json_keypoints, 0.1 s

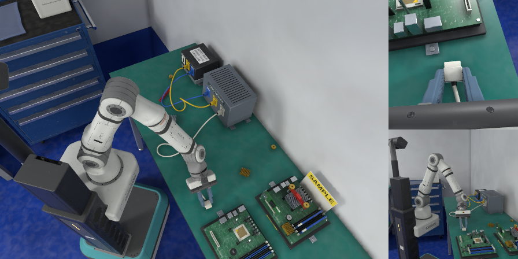R 15 -480 30, -48 -38 -79, -62 79 0, 27. Base. Camera -368 -507 1142, 53 12 -84, 25 -97 2
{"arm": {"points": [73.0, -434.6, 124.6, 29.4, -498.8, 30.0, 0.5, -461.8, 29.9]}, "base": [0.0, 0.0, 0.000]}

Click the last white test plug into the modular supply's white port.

{"arm": {"points": [84.9, -417.1, 169.5, 34.9, -481.1, 80.6, 21.7, -466.0, 79.5]}}
